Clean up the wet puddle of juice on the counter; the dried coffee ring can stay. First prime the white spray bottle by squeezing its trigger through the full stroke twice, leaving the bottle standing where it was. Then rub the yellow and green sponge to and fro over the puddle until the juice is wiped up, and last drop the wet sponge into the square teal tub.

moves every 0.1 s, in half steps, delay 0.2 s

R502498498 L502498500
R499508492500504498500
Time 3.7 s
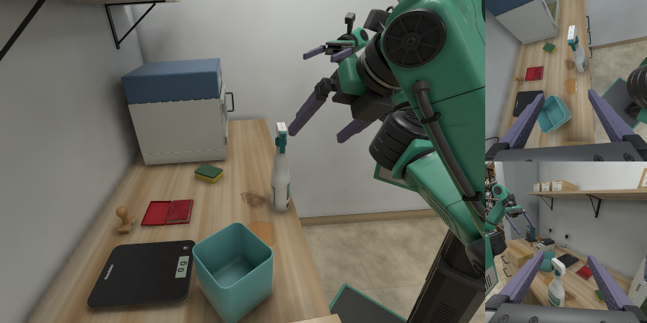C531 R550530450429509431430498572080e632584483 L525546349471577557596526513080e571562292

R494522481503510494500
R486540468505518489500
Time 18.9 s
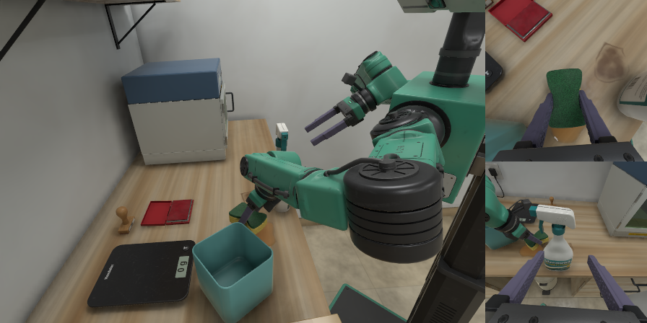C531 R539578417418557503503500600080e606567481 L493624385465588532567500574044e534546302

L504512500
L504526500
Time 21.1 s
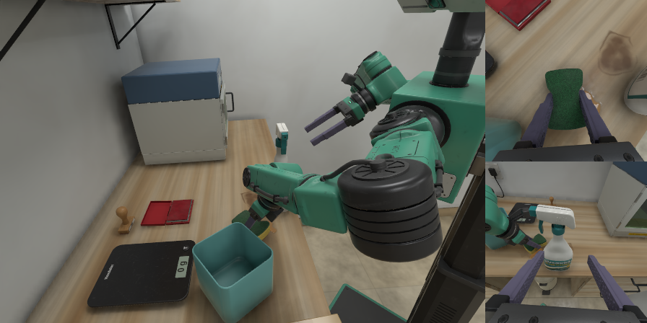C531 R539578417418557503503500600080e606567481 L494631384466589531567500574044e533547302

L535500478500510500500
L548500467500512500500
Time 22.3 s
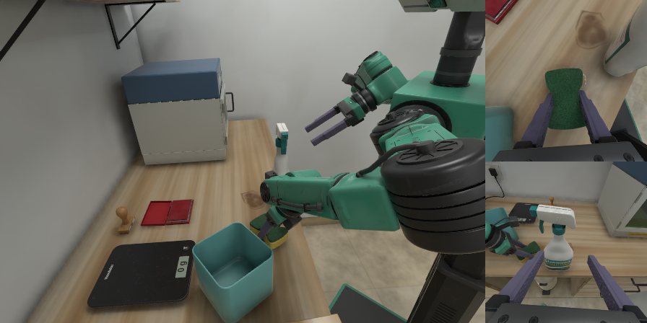C531 R540578417418557503503500600080e606567481 L506631380472588538580500559044e543540299

L480500550502512500500
L488500533502508502500
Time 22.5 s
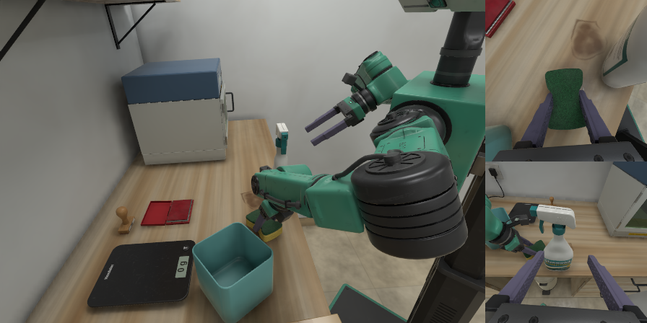C531 R540578417418557503503500600080e606567481 L503631387475589539583500555044e536544301

L503498510
L515498490
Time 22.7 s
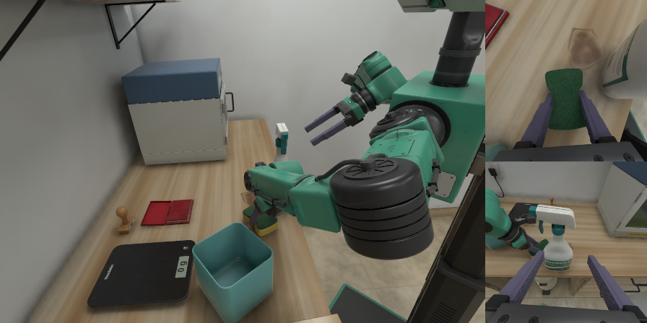C531 R539578417418557503503500600080e606567481 L501631391476588540586500552044e532547303

L530500471
L539500458
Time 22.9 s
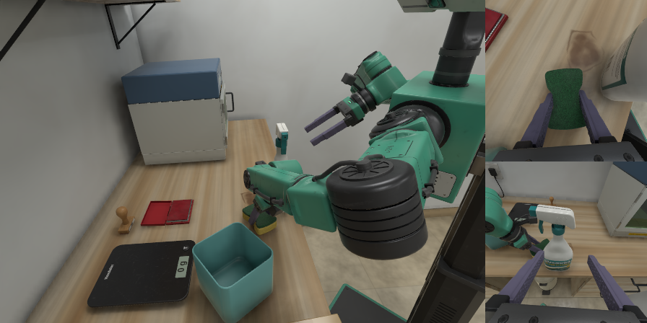C531 R539578417418557503503500600080e606567481 L501631391476588540586500551044e531548304

L546500453
L544500453
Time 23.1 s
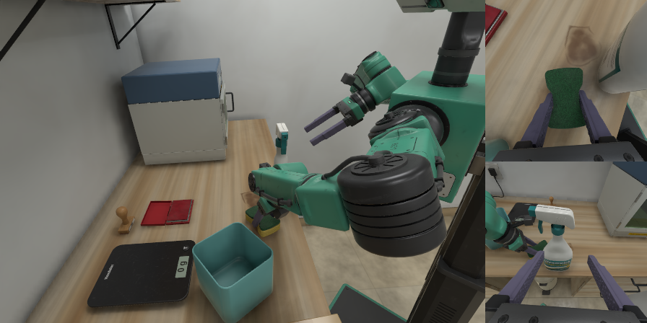C531 R539578417418558503503500600080e606567481 L504631388476588541586500551044e534545302

L535500462e544476487
L523500476
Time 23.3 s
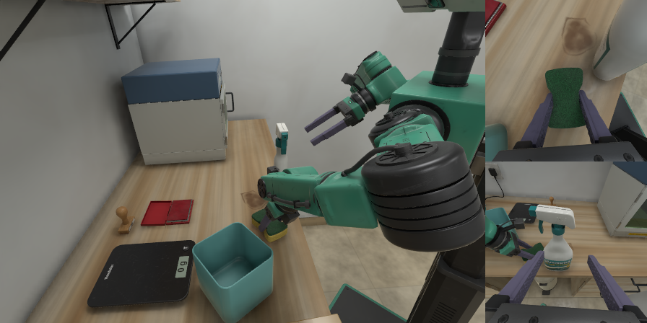C531 R539578417418557503503500600080e605567481 L509631383475588541586500551044e539541300

L506500497
L490502513
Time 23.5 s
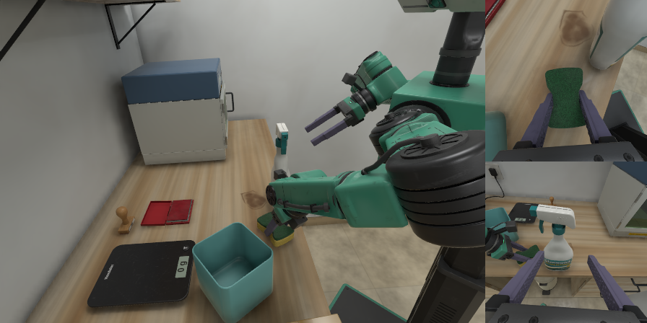C531 R540578417418557503503500600080e605567481 L512631379475588541586500551044e544538299

L476500529
L465500542
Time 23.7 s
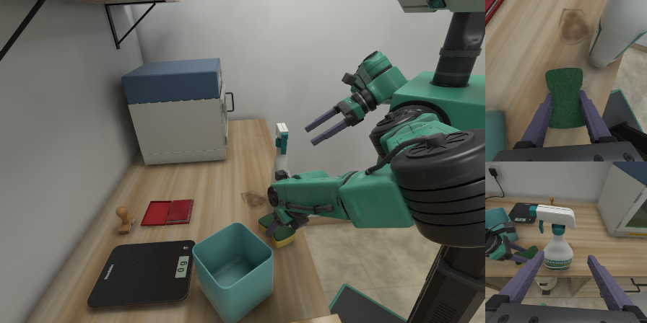C531 R540578417418557503503500600080e606567481 L512631380476588541586500551044e545538298

L458500549
L458500547500500500500
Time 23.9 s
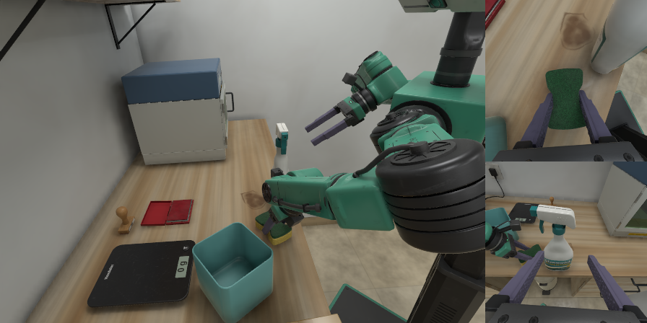C531 R540578417418557503503500600080e606567481 L509631383476588541586500551044e542540299

L468500536
L479498526
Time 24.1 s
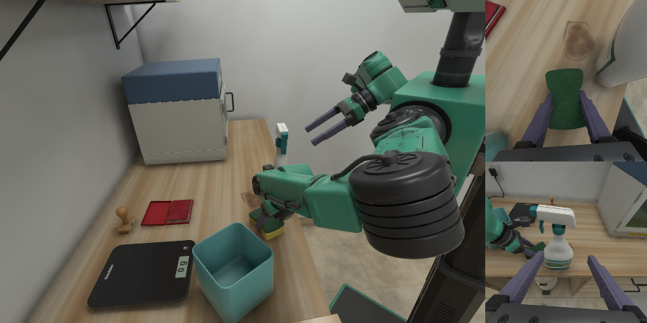C531 R540578417418557503503500600080e606567481 L504631388476588540586500551044e536544301

L490498513
hold
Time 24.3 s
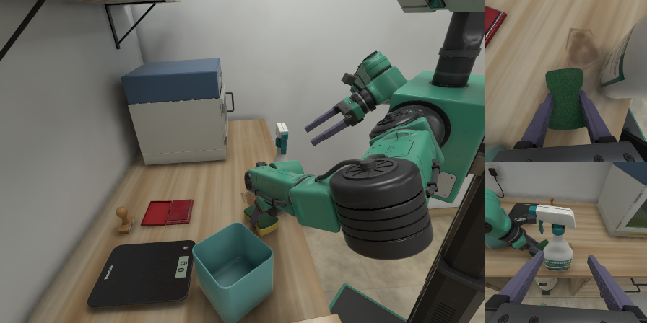C531 R539578417418557503503500600080e606567481 L501631391477588540586499551044e532547304

hold
L498482496
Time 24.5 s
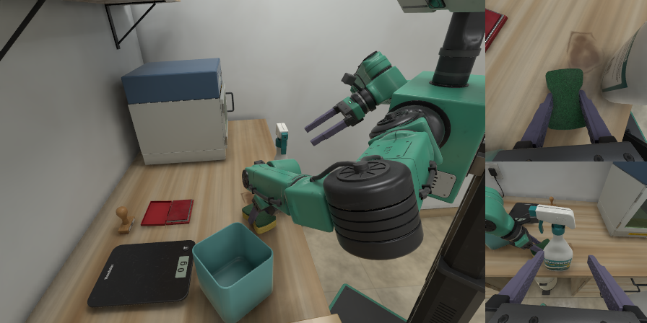C531 R539578417418557503503500600080e606567481 L501631392476588540586500551044e530548304

L495462487500498500500
L493440475498492500500
